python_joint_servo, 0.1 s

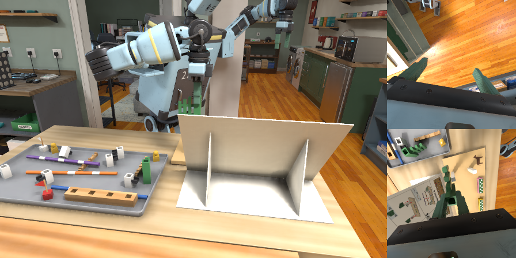R joints 107 65 -70 111 97 -108 13, 424 -347 1108, -1 0 -100, -57 82 1, 22. L joints 20 119 18 109 124 -97 25, 347 431 1230, 0 0 -100, 0 100 0, 110. Torso joints 471. Base. Camera 943 -937 1339, -62 68 -40, 74 68 1
right.servo_j([1.866, 1.129, -1.222, 1.936, 1.695, -1.893, 0.220])
right.gripper.move(0.022)
left.servo_j([0.341, 2.083, 0.319, 1.898, 2.171, -1.699, 0.444])
left.gripper.move(0.110)
torso.move(0.471)
base.move(0.000, 0.000, 0.000)

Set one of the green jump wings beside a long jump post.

right.servo_j([1.852, 1.133, -1.224, 1.944, 1.686, -1.877, 0.221])
right.gripper.move(0.000)
left.servo_j([0.343, 2.081, 0.318, 1.898, 2.170, -1.699, 0.443])
